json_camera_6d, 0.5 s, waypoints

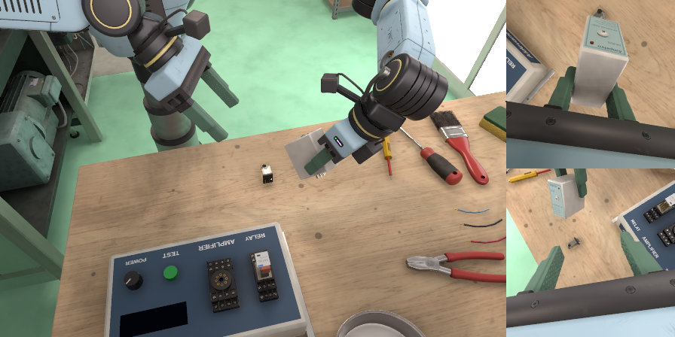R -45 -84 535, 62 60 51, -16 73 -66, 75. L 121 -11 613, -42 47 78, 71 -37 60, 38. Camera 1487, -4 -64 -77
{"right": {"position": [-0.045, -0.084, 0.535], "rotation": [0.766, -0.327, -0.553, -0.164, 0.732, -0.661], "gripper": 0.075}, "left": {"position": [0.121, -0.011, 0.613], "rotation": [-0.569, -0.803, 0.177, 0.710, -0.371, 0.599], "gripper": 0.038}}

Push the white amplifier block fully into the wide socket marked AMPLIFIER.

{"right": {"position": [-0.040, -0.080, 0.539], "rotation": [0.766, -0.328, -0.552, -0.163, 0.732, -0.661], "gripper": 0.075}, "left": {"position": [0.061, -0.019, 0.600], "rotation": [-0.544, -0.773, -0.326, 0.402, -0.581, 0.708], "gripper": 0.028}}
